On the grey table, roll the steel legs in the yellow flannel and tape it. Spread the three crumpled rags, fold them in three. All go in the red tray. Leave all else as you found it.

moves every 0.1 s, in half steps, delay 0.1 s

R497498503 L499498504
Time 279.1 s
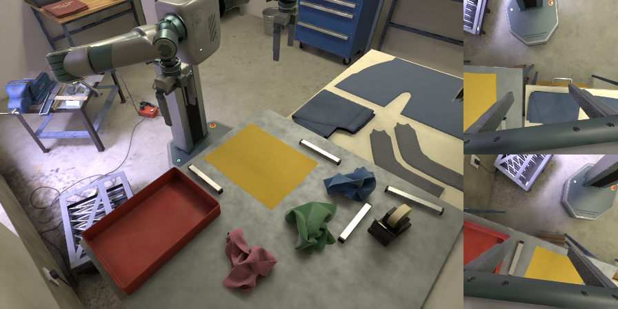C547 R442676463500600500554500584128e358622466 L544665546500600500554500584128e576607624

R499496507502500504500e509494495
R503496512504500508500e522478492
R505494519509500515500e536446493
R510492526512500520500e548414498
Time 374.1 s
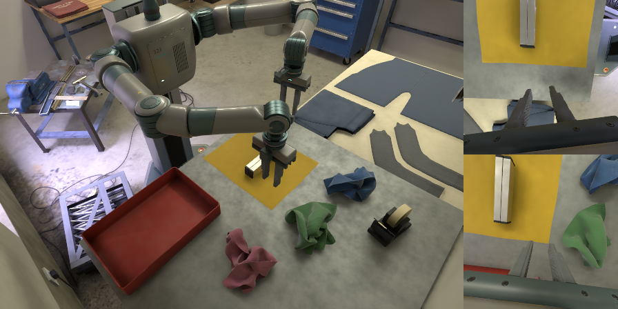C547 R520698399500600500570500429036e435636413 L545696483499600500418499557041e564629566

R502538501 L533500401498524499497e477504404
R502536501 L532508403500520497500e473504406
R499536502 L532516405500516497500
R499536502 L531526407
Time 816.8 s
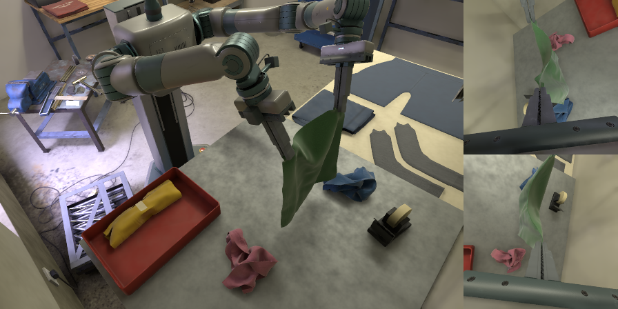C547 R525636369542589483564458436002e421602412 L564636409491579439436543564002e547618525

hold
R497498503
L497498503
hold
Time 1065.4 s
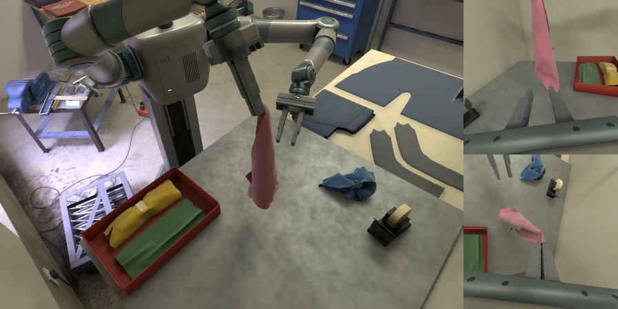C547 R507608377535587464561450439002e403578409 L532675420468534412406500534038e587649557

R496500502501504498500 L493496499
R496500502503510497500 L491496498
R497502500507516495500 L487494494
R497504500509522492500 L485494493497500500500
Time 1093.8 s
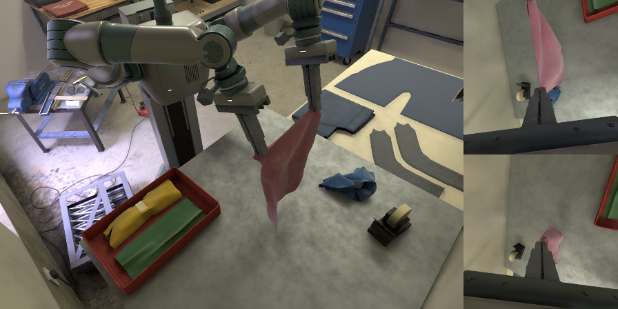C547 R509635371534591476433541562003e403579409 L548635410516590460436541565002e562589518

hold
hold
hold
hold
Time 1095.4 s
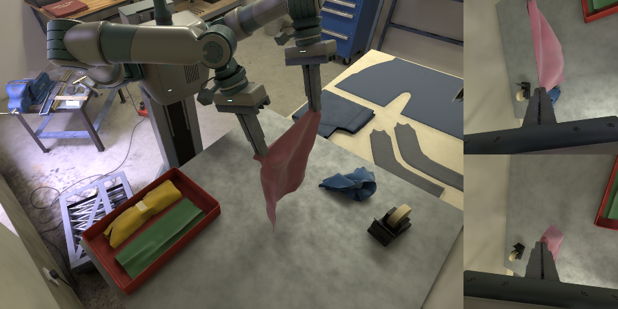C547 R509635371534591476433541562003e403579409 L548635410516590460436541565002e562589518

hold
hold
hold
hold
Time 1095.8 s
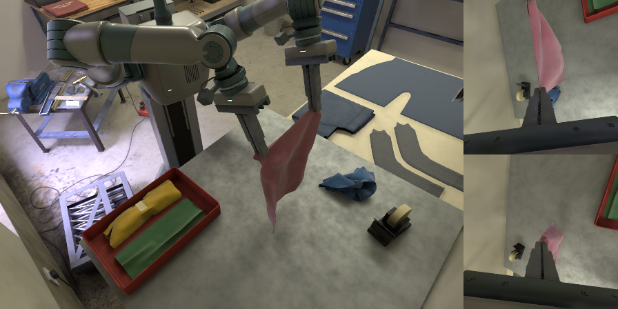C547 R509635371534591476433541562003e403579409 L548635410516590460436541565002e562589518

hold
hold
R505498494 L505498497498500499500
R511498486 L513498487
R521498473498500499500 L524498476497500497500e495504483
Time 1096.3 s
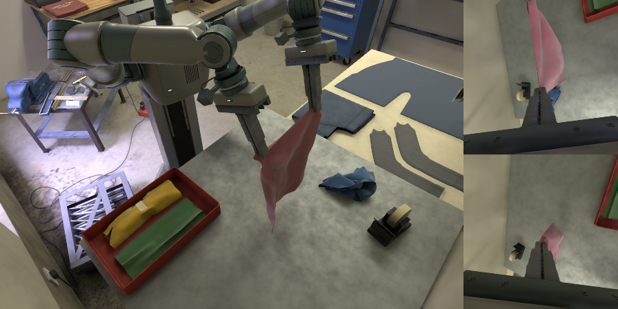C547 R510635370534591476433541562003e405579409 L549635409516590459436541565002e562589517

R530498465497500497500 L532498467495500496500
R534500461495500496500 L536500465
R534504461495500493500 L536504465495500496500
R532508464 L535510466495500496500
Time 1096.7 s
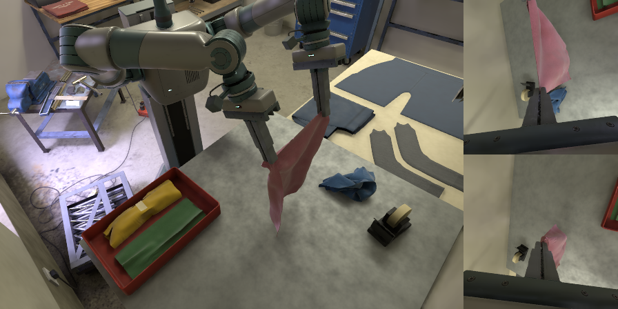C547 R515635365535590475434543561003e409581409 L554635404517589458437543564002e562589515

R529514467497502495500 L532516469495500496500
R527522473495502496500 L527522473497500495500
R523528478 L523526478
R515530484 L515528484498500496500
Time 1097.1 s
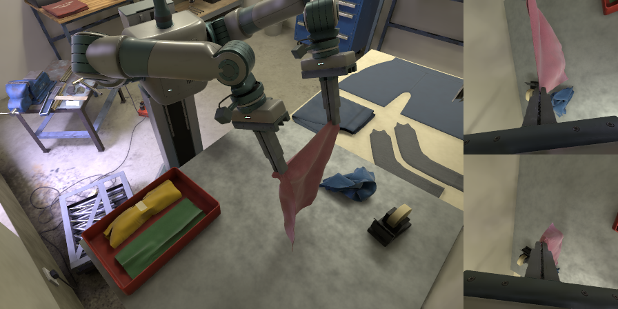C547 R520638359537589473435546561003e414585408 L559638399519588456437546563002e562592512

R508528491498500499500 L508528491
R497524500 L500524500
R490522510 L491522508
R482518516502500501500 L483520517500500503500
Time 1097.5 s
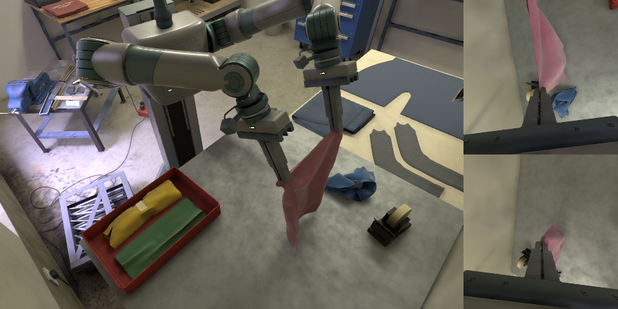C547 R522643358537588472435546560003e416588406 L561643397520587455438547563002e563595510

R478516521 L477518522
R476516524 L474516526
R473516527503500503500 L473516527500500503500
R469516529 L470516527
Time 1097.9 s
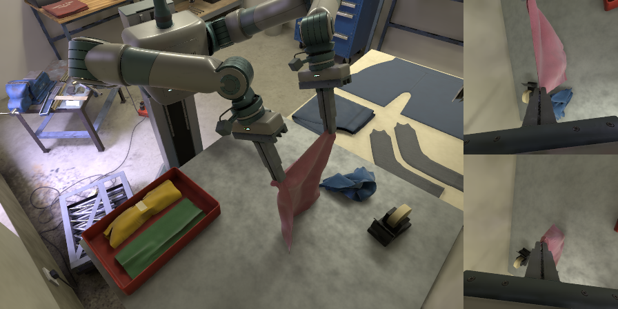C547 R519646361537589473435546561003e412587405 L558646400519587455437546563002e564596513

R468518531503500503500 L469518529502502504500
R468520531503500503500 L468520531501502506500
R468522531505500504500 L468522533502502507500e510504516
R467524532 L468524533501502506500
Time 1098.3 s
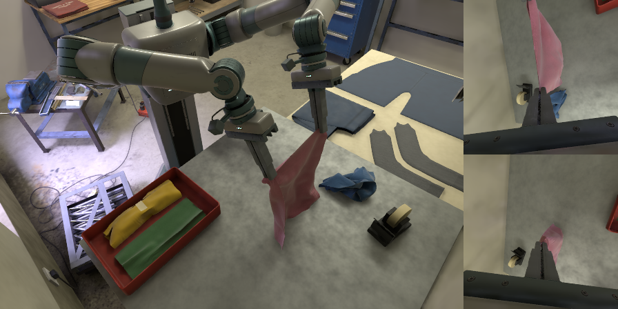C547 R514650366536590474434544561003e407586405 L553650405517588456437544564002e566596516

R465526534505500504500 L467526535501502506500
R461530536e478494498 L464528535501502506500
R461532536502500504500 L461530536
R460536537502500504500 L462534538502500507500
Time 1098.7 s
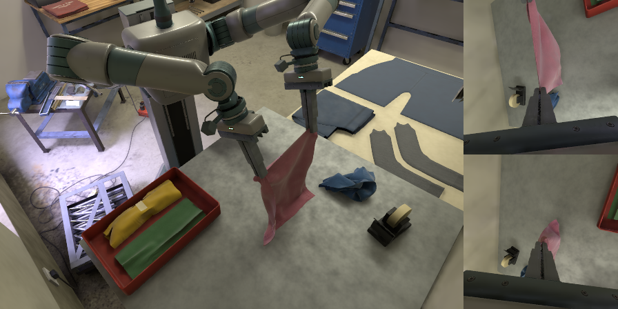C547 R508654371534591476434542562003e402584404 L548655410513589456436542564002e568597520

R460538537505500504500 L462538538
R459540539505500504500 L460542540502502507500
R459542539505500504500 L459544539
R457544540 L459546539501502506500
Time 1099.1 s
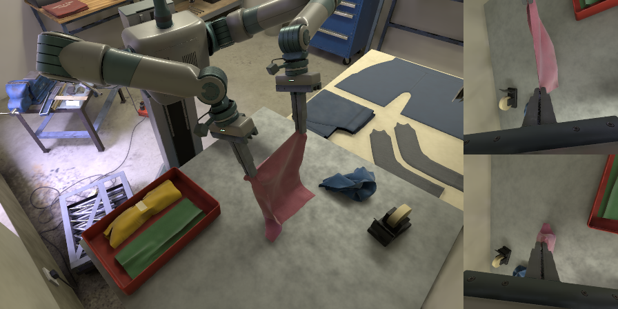C547 R502661377532592478433539563003e397583404 L541661416511589456435539565002e570599522

R459546541505500504500 L459546541502502504500e510512510
R459550541 L459548541503500505500
R460550537503500505500 L460548540503500505500
R460552537 L462552538503500505500
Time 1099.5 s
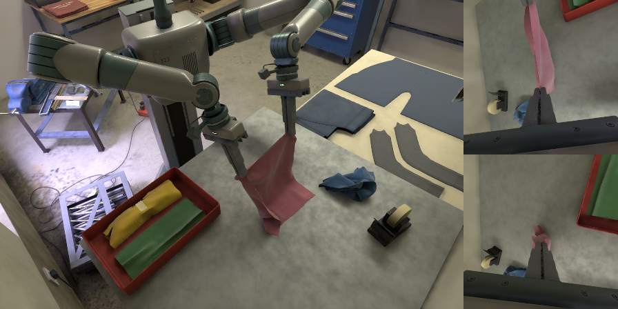C547 R495670385531593480432537564003e392583403 L534671424508590457434537566002e573601525

R460554537503500505500 L460554537
R462554538 L462554538502502504500
R462554538505500504500 L460554540503502505500
R462554538505500504500 L462554538
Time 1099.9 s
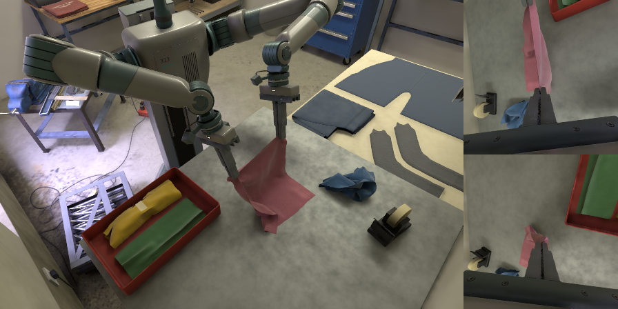C547 R490678390529594481431534564003e391584403 L529679429506591458434535566002e574604525

R462554538e494522485 L463554537503500505500e505520494
R461554536503500503500e489532478 L463554537
R461554536503500503500e490536477 L464552535502500504500
R462554534505500504500e491544472 L463552537502500504500
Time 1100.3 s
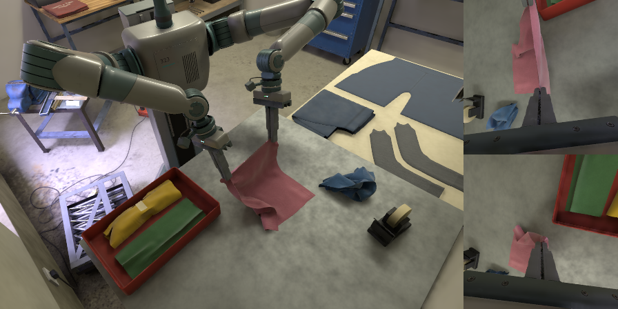C547 R483689397527595483431532565003e388588400 L522689436503591460433532567002e575608525

R464552535e488550470 L464554535503500505500
R464554535503500505500e493550471 L464554535
R463556537e493554471 L464554535502502504500
R464556535503500505500e491560470 L463556537502502504500
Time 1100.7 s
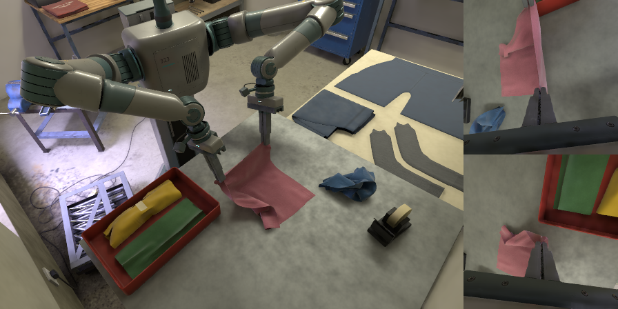C547 R478697401525595484430529565003e386593396 L517697441501592461432530568002e576611523

R463558537e488570467 L463556537502500504500
R464558535503500503500e485572467 L463558537503500505500
R464556535503500503500e485578467 L464556535
R465554534503500503500e485578470 L464554535503500503500
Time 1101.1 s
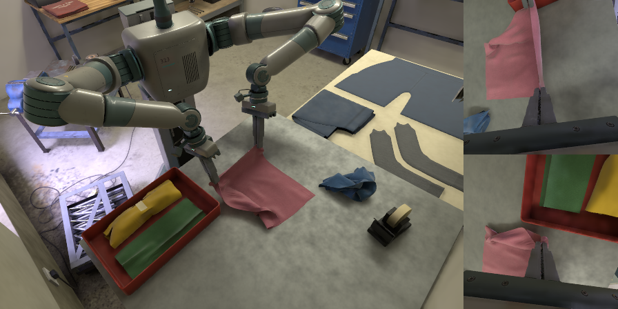C547 R471708408524596486430527566003e384607390 L511708447498593462432527568002e577619520

R467552532503500503500e490570477 L465552534503500503500
R468548531503500503500e489566481 L469546532503500503500
R473542527e487570482 L473542527
R477534525e482586481 L476534524
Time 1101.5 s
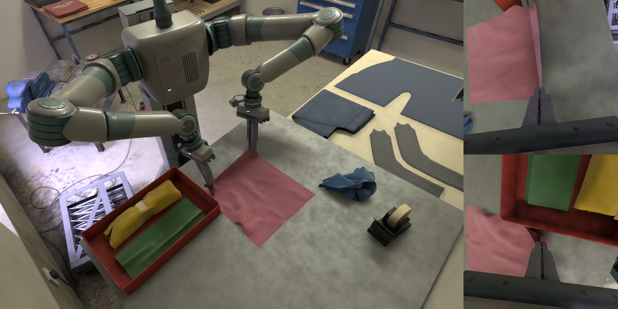C547 R467716412522597488429525566003e382615387 L506716452497593463432525568002e577624517

R478528521e478596482 L478528521
R482520516e482584488 L483520517
R487514510e488562493 L487514513
R492506507e493536497
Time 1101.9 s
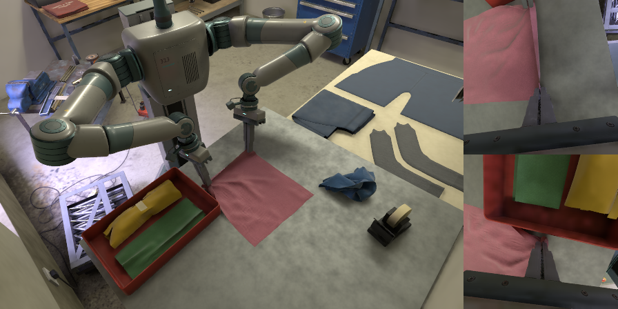C547 R464720416522597488429524566003e378629384 L503720455497593464432525569002e577629514

hold
R497502503
L500500503
hold
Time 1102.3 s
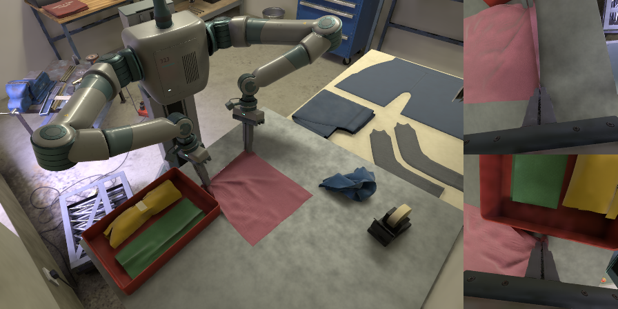C547 R463721416522597488429525566003e377634384 L502721455497593464432525569002e577630513

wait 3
L500500503
hold
hold
R497498503499500502510 L500498503500500500505
L499496504502500501508
R498498506500498503500
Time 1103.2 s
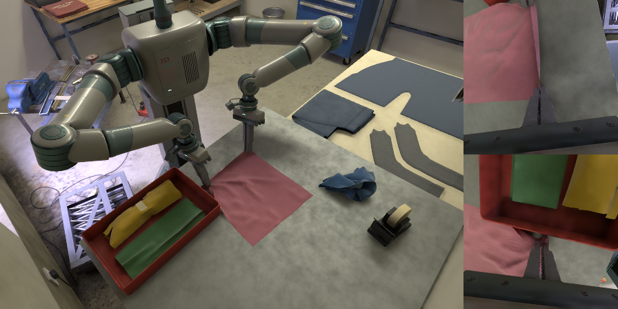C547 R463721416522597488429524566013e377634384 L503721456497593464432525569003e577630514

R498496506500496503506 L499494504502500501504
R498496506502496504500 L496496505504500501500
R498496506502496504504 L496496505506500502503
R495496506503496505500 L493496505509500502500
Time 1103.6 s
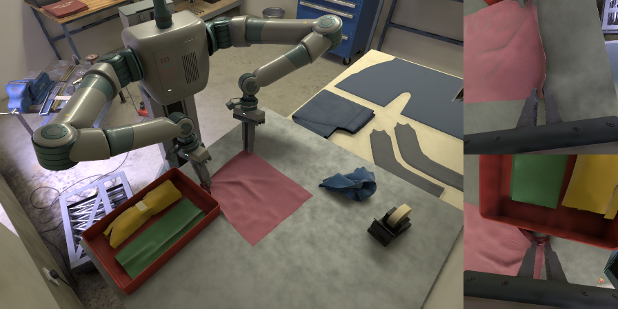C547 R463721417521597489428523565019e378633384 L503721456496594465431523569014e577629514

R494496508505496507500 L492496507510498503500
R490494510507496511500 L490494510513498503500
R488494511507498513505 L488494511516498503500
R487492513507498513500 L487492513519498502500
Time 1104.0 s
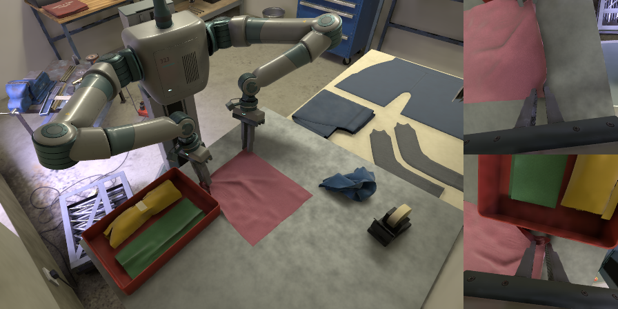C547 R462721418517598492425518564023e379632384 L502721457495595470431518570017e576627513

R489490514507496513500 L487490513520500503503
R487484513507494513500 L488486511519500502500
R490480510506492512500 L491480511517500501503
R492474507504488511500 L494474511516498500500e484468485
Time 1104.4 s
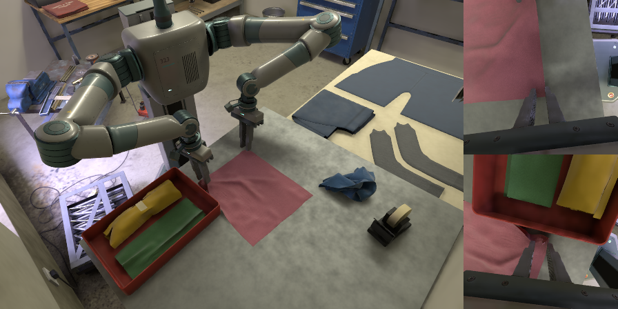C547 R460719420509599496423510563028e381630384 L500719459494598481430509571020e574624510

R493470505502484510504 L497468507516498500503e486464489
R496464502502482510500 L499464504513500500500
R498462499502482510504 L500462503513500500503
R501462496501478508500 L503464503511500499500
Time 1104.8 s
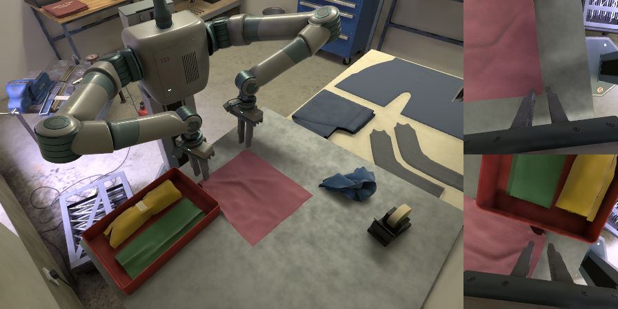C547 R459714420503600499417503556033e383626385 L499714460494599491430503571029e571617508

R501464496501474506500e506476505 L507464501510500498500
R502468494500466503500e503476505 L508468499
R503472493499460502500e500484503 L510470498504500498503
R505474491499456502500 L509474495
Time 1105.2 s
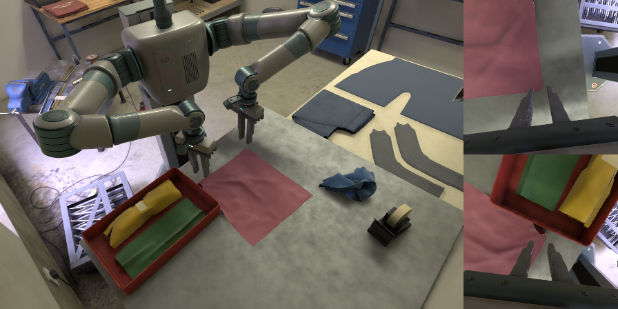C547 R459709419500600500410500545033e384622386 L500709460495600495430500571029e570614508

R506476489500456500503 L509478495
R506480489500456500500 L512482494501500498500
R508484491500456500500 L512484494501500498504
R508486491500454500500 L512486494
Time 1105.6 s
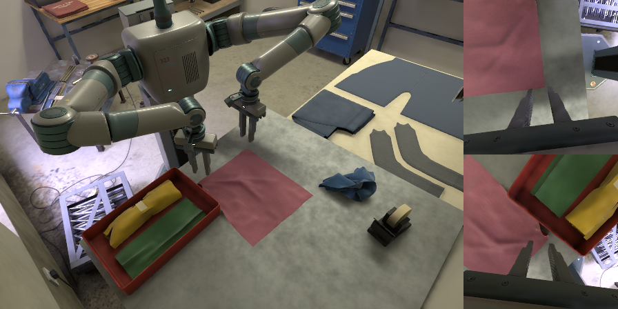C547 R460705417500600500402500517036e383621386 L502705458496600497430499571036e570612509

R509490489500454500500 L512488494501500498500
R508490486500454500500 L512490494
R508492486500456500503 L513492493501500498503
R507492488500456500500e503500500 L513494493
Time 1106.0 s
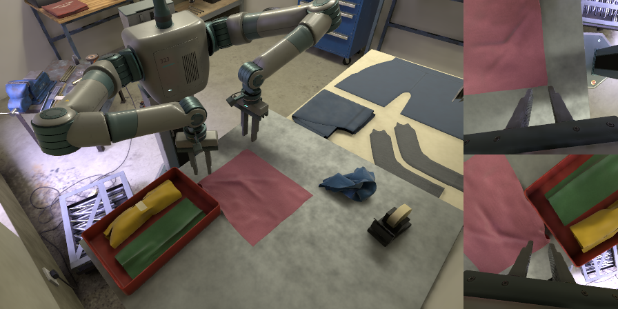C547 R462703415499600500400499494036e384622386 L504703457496600497430499571036e570611510

R507494488498456499503 L513494493501500498500
R507494488498456499500 L512494494
R509494489500456500500 L512496494501500498500
R507496488500454500500 L511496493
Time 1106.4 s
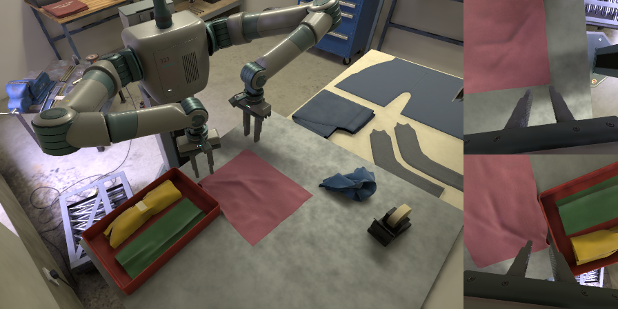C547 R463702413500600500405500469040e384622386 L506702456497600498430499571039e570611510

R509496489500454500500 L511496493501500498503
R506498489500454500500 L509496495
R508496491500456500503 L509498495500500497500
R506498489500456500500 L509498492e495494496
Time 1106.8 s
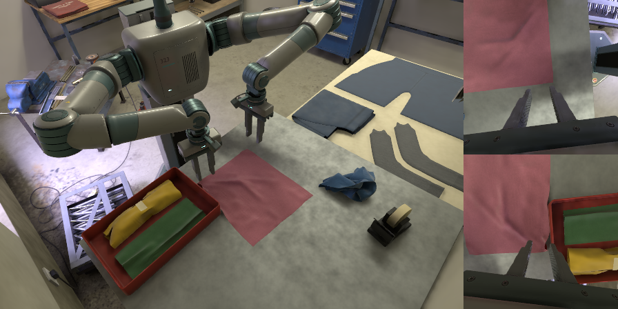C547 R465702410500600500418500442040e384623385 L509702454498600499430499571042e570611510

R508498491498456499503 L509498492501500498500e495496493
R506498489498456499500 L509498492501500498500
R506498489500456500500 L508498493501500498503
R505500491500456500500 L508500493
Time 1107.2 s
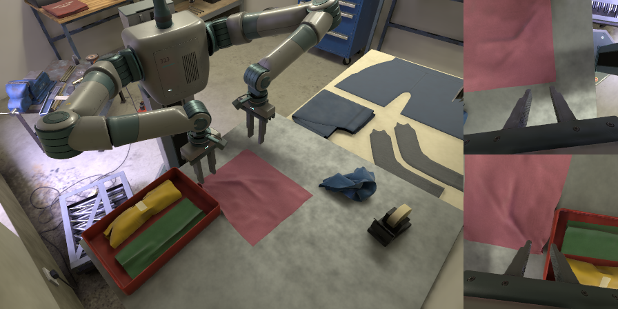C547 R466702408500600500433500425044e385624385 L510702453498600499430499571042e570610510

R506500492500454500500e506504499 L508500493
R506500492500454500500 L508502493501500498500
R506500492500454500503 L508502493
R505502494500456500500 L506502492
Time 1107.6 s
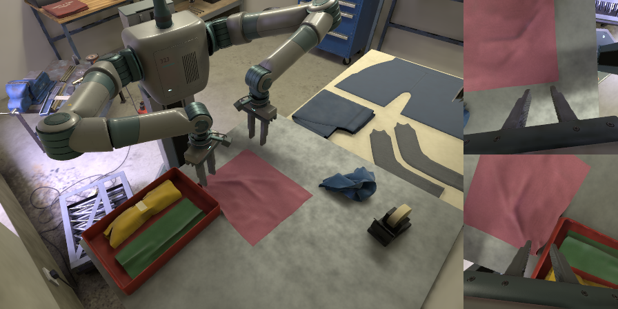C547 R467702407500600500455500411044e385625385 L512702451499600500430500571045e570610509

R504502495498456499500 L506502492
R504502495498458499500 L506502492500502500500
R505502497500458500504 L505502494500502500503
R504502498500458500500 L503502493
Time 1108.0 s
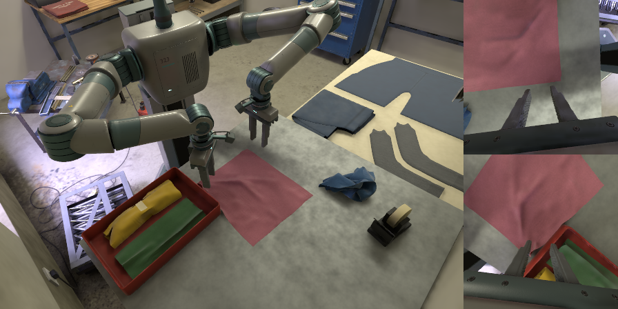C547 R468703405500600499480499402047e386626385 L513703450500600500430499571045e569611508

R504502498500458500500 L503502493500504500500
R501504498500458500500 L505502491
R501504498500458500500 L505504491
R503504500500458500500e506506499 L503504490498502499500
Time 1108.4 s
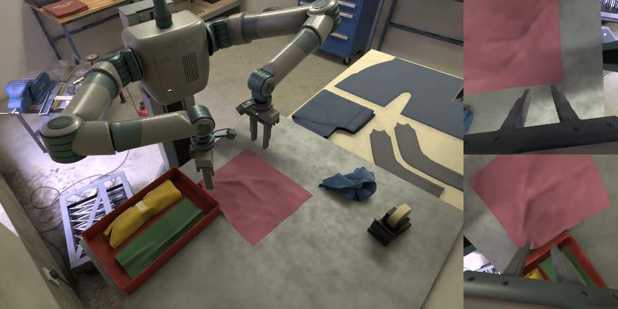C547 R469703405500600500504500400048e386628385 L514704448499600501431499573048e569612508

R503504500500458500500 L503504490498504499500
R503504500500458500500 L502504491
R502504501500458500503 L502504491500504500503
R502504501500460500500 L502504491
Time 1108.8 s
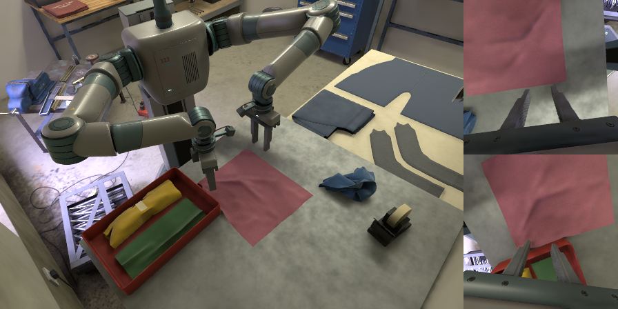C547 R469704404500600500528500404048e387629385 L514704446500600500432500574048e569613507

R503504500500460500500 L503504490
R503504500500458500500 L502506491500502500500
R503504503500458500500 L502506491500504500500
R503504503498464499500 L502504494
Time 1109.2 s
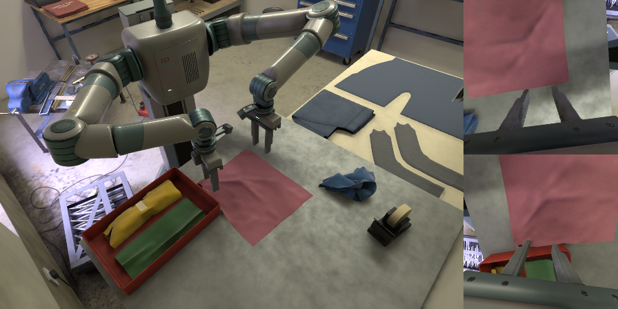C547 R470705404500600500550500413051e387630384 L515705444500600500433499575051e569614506

R500504503498474499500 L502502494
R500502503500484500500
hold
hold
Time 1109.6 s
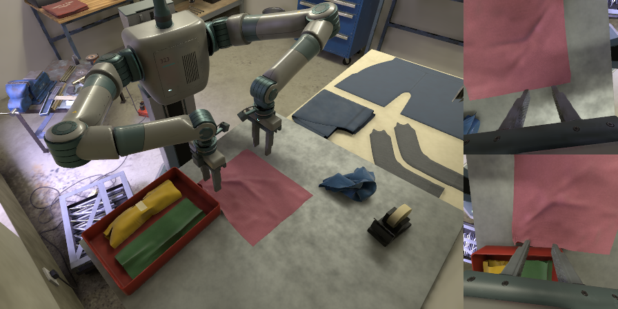C547 R470706404500600500564499424051e387631384 L515706443500600501435499576051e568615505

R499498502
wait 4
R502498501
hold
hold
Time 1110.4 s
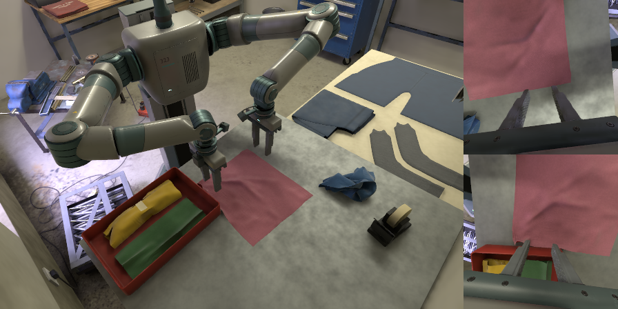C547 R470706404500600500565500424051e388631384 L515706443500600501434499576051e568615505

R500498503
hold
hold
R500532497500498500500e506512499 L495532493498500499500
R501564493e505534497 L492564488498498499500
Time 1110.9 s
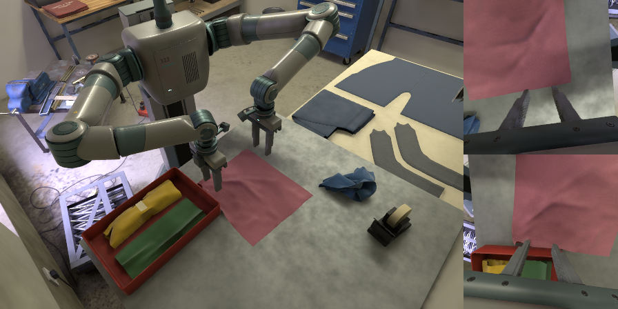C547 R470707404500600500565500424051e388631384 L515707443500600500434500576051e568615504

R500586490500498500500e508548496 L490586487
R501582493e505546497 L493582489
R500562497e508536499 L495562493
R499540502e506526499 L498542499
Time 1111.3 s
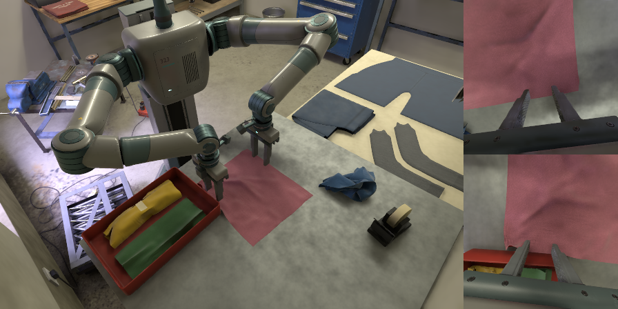C547 R471720402500600501566500425051e389637384 L514720441500600500434500575051e568621500

R500520503 L499522502
hold
hold
hold
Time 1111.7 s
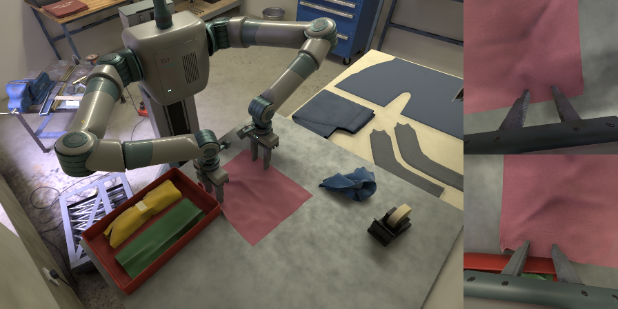C547 R471724402500600500566500425051e389640384 L514724440500600500434500575051e567625499

hold
R499498502
hold
R499502502 L497500503
R499504502 L499502502
R499506502 L499504502
R499506502500500500494 L500504503500500500494
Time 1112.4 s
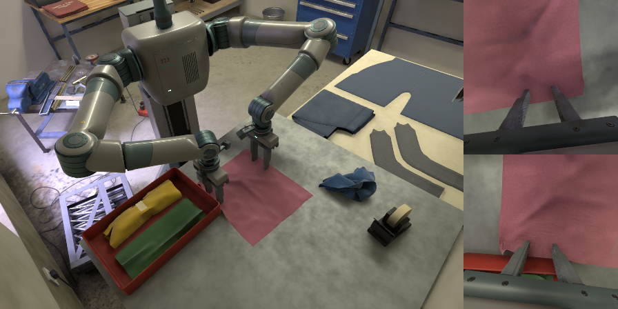C547 R471724402500600500566500425051e389640384 L514724440500600500434500575051e567625499

R499506502
R499506502 L500502503
L499504502
R499506502500500500494 L499504502500500500494
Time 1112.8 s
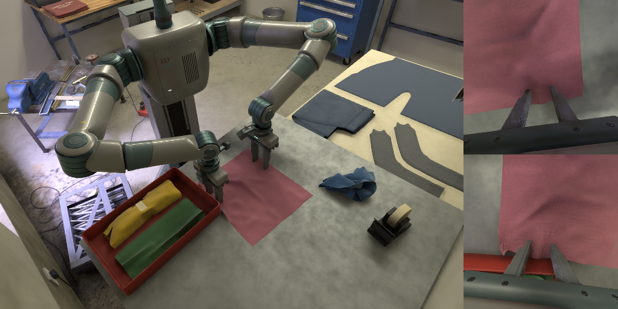C547 R471725402500600500566500425045e389641384 L514725441500600500434500575045e568625499

L499504502
hold
hold
R499504502500500500494 L499506502500500500494
hold
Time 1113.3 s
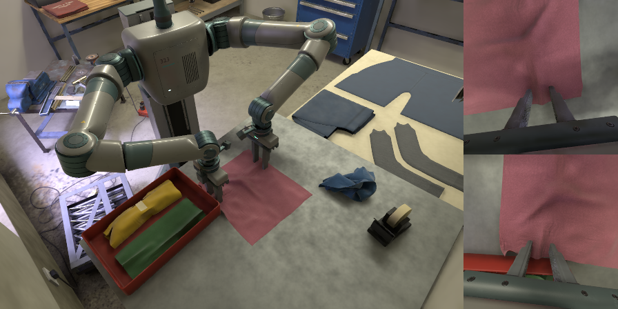C547 R471725402500600500566500425033e389641384 L514725441500600500434500575034e567626498

hold
L499504502
R499506502500500500494 L499504502500500500494
hold
R499504502
